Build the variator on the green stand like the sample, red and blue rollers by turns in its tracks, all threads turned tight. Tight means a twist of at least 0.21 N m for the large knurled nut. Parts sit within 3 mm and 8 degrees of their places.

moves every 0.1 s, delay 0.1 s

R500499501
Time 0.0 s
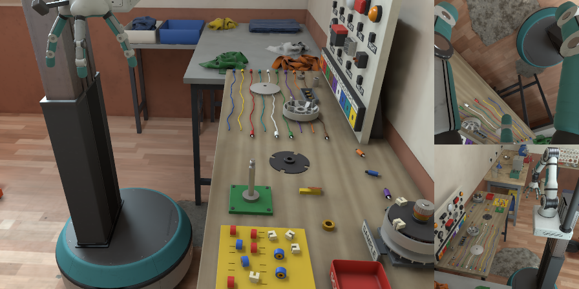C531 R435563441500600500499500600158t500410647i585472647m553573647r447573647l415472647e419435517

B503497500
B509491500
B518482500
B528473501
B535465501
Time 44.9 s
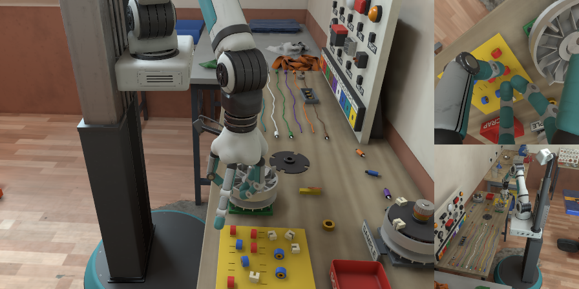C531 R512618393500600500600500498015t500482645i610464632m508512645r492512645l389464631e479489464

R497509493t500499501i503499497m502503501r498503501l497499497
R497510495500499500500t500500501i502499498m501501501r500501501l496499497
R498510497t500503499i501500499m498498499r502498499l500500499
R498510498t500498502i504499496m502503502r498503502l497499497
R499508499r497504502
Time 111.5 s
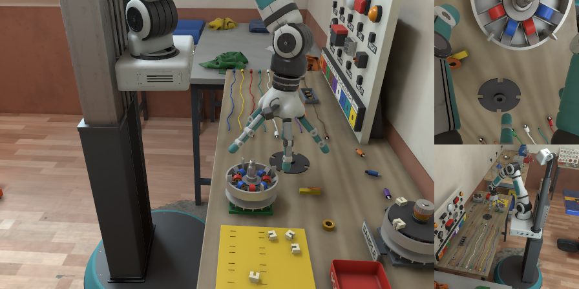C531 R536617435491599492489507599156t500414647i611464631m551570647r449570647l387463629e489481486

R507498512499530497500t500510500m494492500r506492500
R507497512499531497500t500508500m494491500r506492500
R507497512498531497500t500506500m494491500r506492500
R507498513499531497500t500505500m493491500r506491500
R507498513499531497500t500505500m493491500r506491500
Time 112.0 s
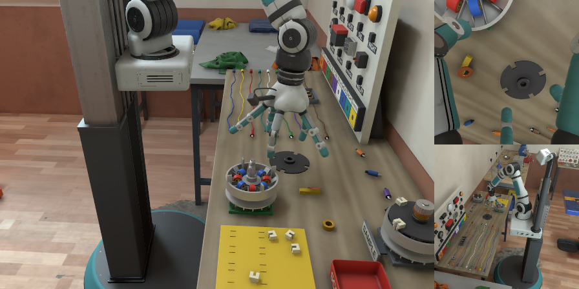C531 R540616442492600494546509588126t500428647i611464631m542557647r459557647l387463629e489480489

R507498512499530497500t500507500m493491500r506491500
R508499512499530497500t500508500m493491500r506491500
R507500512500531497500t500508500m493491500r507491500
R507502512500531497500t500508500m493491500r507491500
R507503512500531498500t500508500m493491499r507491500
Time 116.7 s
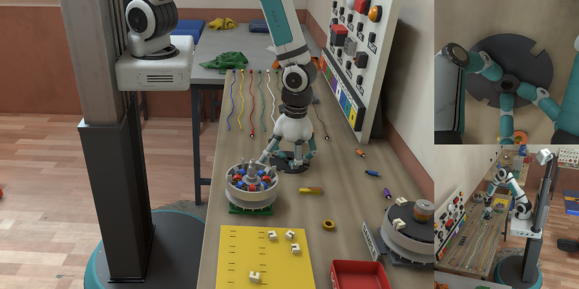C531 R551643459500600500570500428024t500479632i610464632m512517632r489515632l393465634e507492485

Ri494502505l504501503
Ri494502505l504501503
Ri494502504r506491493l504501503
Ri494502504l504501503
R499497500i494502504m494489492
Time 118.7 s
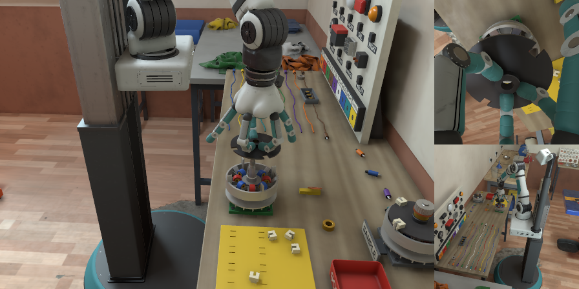C531 R522607418498600502506502400024t500479632i589471645m512517632r489515631l403469642e478479482

R498515498
R499505501499500500500
Rm495488492r504491494
hold
hold
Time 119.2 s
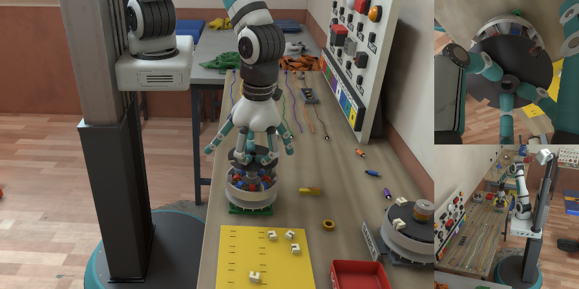C531 R521613417498600501505501400024t500479632i589471645m512517632r489515631l403469642e480481478

hold
R499503501500501500500
R499508501
R499513501
R500515500
R499515501
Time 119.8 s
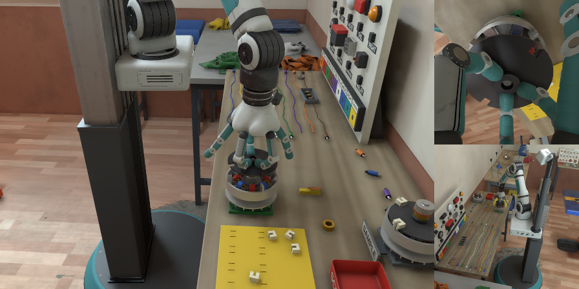C531 R521616417498600501504501400024t500479632i589471645m512516632r489515632l403469642e481482477

R499512501
R499510501
R499509501
hold
R499500501
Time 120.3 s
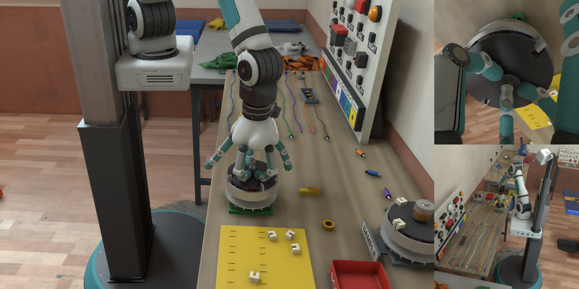C531 R521624417498600501504501400024t500479632i589471645m512516632r489515632l403469642e484485473

hold
hold
R499499501t500507496m497493496r502495497l499499499
Rt500501500m500499500r500499500l499500500
Rt500499500m500501500r500501500
Rm501501500r500501500l499500499
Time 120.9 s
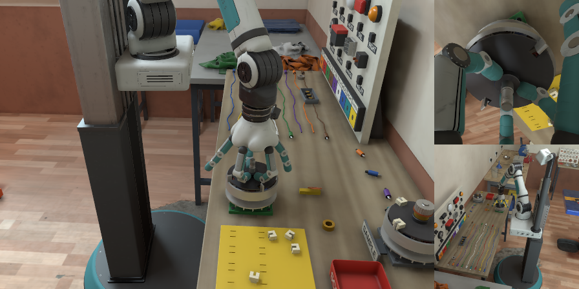C531 R521624417498600501504501400025t500478633i589471645m512517632r489516632l404469643e484486473

Rt500499499r499501499
Rt500499499i502500499m501501500r499501499
Rt500496499m503504500r497504499l499499499
Rt500496500r497503500
Rt500498500m503504500r498502500
Rl499500500
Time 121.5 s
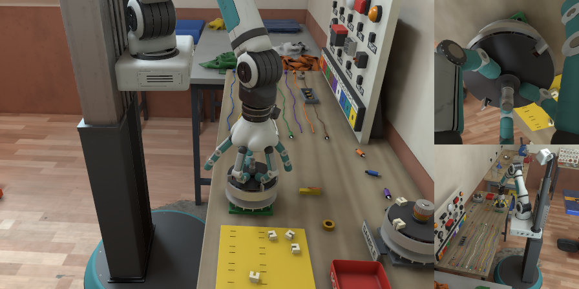C531 R521624417498600501504501400034t500474632i591471645m515520632r486519631l403468641e484486473

R500494500500500499500m502502500
R500484500
R499477501499500499500i509497495m500499500r499501500l495498496
R499477501i513495492r499501501l493498495
R499483501t500500501i513495492m499499501r499501501l489497491
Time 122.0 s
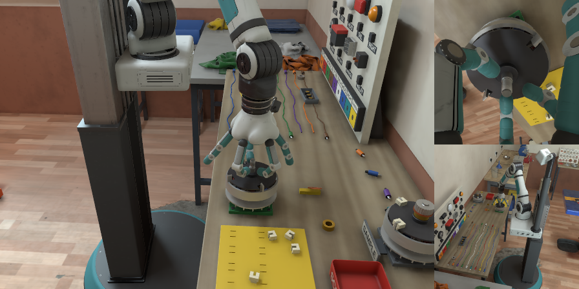C531 R521619417499600500504500400037t500474632i593470644m517523632r485520631l401468641e482483476

R500492500500500499500i511496491
Ri509497492l495498496
Ri507498494r500501500l496498497
Rl496498497
Rt500497502i501500499m501502502r498503502l498499498
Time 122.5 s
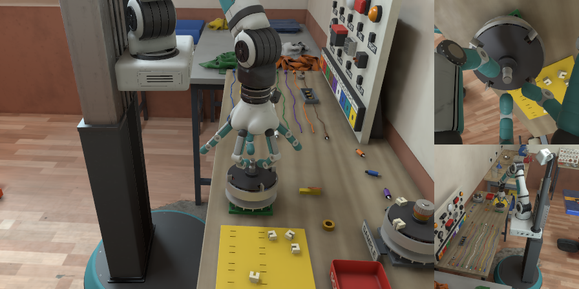C531 R521614417500600500504500400037t500474633i610464631m516522633r485521632l393465635e480481478

Rt500484511i493502506m509512511r491513512l505502504
Rt500464516i484505512m522531516r477531517l514505509
R499499501t500446511i478507514m532544511r468544511l520507512
Rt500455503i480507512m528539503r472539503l518506510
Rt500472497i487504506m517523497r483523497
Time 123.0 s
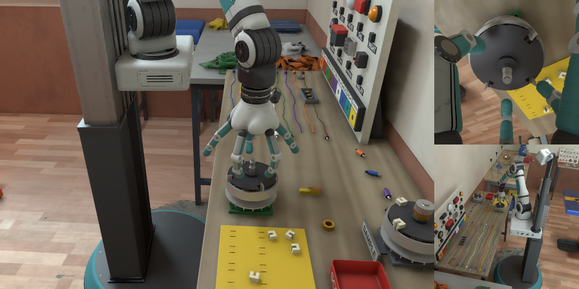C531 R521614417500600500504500400107t500438649i598468640m536550649r464550650l404469641e480481478

hold
hold
hold
R500499498t500508500i497501500m498498500r502498500l503501500
R501499496500501500500t500512500i493502500m496495500r504495500l507502500
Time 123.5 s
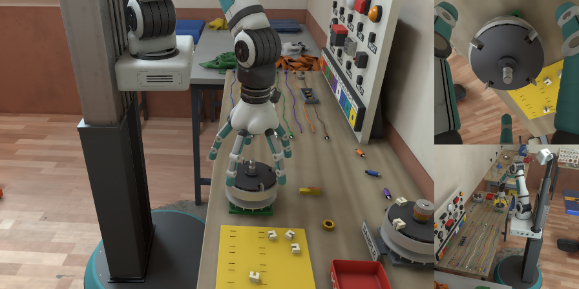C531 R521614417500600500504500400158t500410646i585472646m553572647r447572647l415472647e480481478

R502499494500502500500t500512500i491503500m494492500r506493500l509503499
R502499492500503500500t500508500i490503500m494492500r506492500l509503499
R502499490500506500500t500506500i490503500m494491500r506491500l509503500
R502499490500509499500t500504500i490503500m494491500r506491500l510503500
R502499490500511499500t500504500i490504500m494491500r506491500l511503500
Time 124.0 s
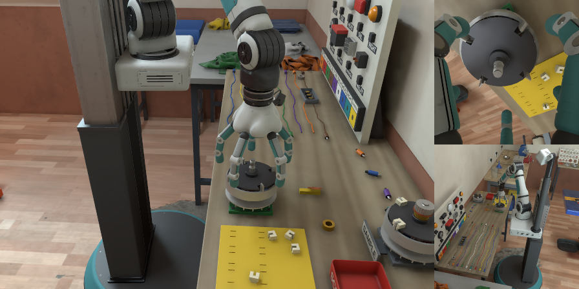C531 R522614413500600500498500400135t500426647i572476647m545562647r455562647l427476647e481483476

R502499489500513499500t500505500i489504500m493491500r506491500l510503500
R502499490500514499500t500506500i489504500m493491500r506491500l510503500
R502499490500514499500t500507500i489504500m493491500r507491500l510504500
R502499490500513499500t500508500i489503500m493491500r507491500l511504500
R502499491501513498500t500508500i489503500m493491500r507491500l511504500
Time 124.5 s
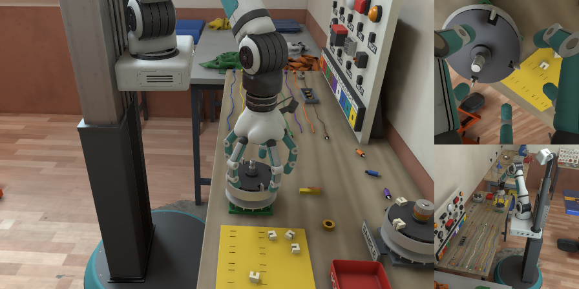C531 R524614407502600501474501403107t500434647i556482647m535548647r464548647l442481647e482485472

R502499491501514498500t500508500i489503500m493491500r507491500l511503500
R502499490500514499500t500508500i489504500m493490500r507491500l511504500
R502499491500513499500t500509500i489504500m493490500r507490500l511504500
R502499491501513499500t500510500i488504500m493490500r507490500l512504500
R502499491501514499500t500511500i488504500m493490500r507490500l512503500
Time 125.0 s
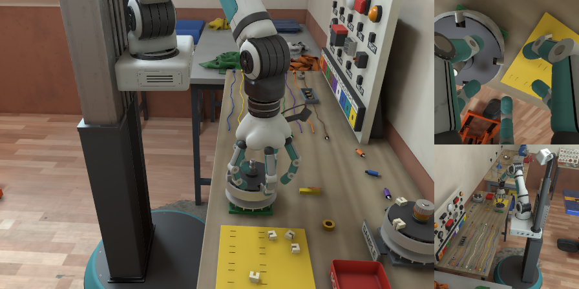C531 R525614401505600501450503413076t500447647i540487647m525534647r475535647l459487647e482487469

R502498490501514499500t500511500i488504500m493490500r507490500l511503500
R502499491501513499500t500511500i489504500m493490500r507490500l511504500
R502499491500513499500t500511499i489504499m493490499r507490499l511504499
R502499491501514499500t500511499i494502499m496495499r504495499l506502499
R503499491501514499500t500511500i495501500m497496500r504495500l506502500
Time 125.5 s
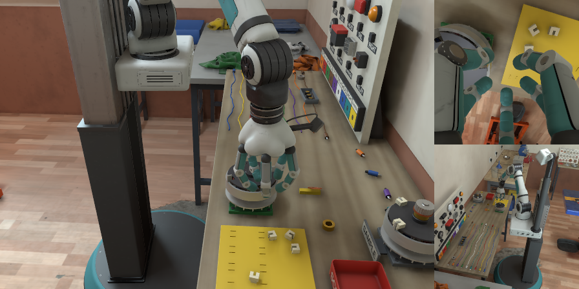C531 R527614395507600502429506429041t500464647i524493647m514520647r485521647l475492647e483490466

R502501491501513499500t500511500r502497500l504501500
R502501491501513499500t500504500i498500499m499498499r501498499l502500499
R502502491501514499500t500507497i488504494m492489494r508489494l513504494
R501503492501514499500t500501500i499500500m500499500r500499500l501500500
R501505493501513499500t500503501r499502501
